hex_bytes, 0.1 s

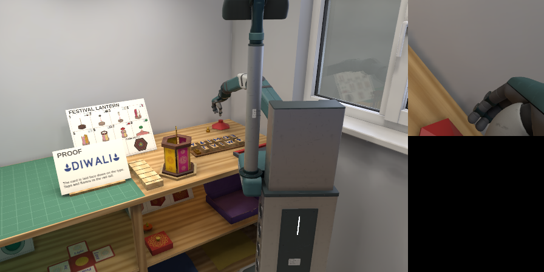R 80 612 1953, 10 98 19, -51 -11 85, 34, tips 15 22 124, 21 71 125, 5 71 125. Base. Camera 729, -1 37 93, 100 1 0

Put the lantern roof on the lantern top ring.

78282A8388017E980FA35800800800800800800800800800800800800
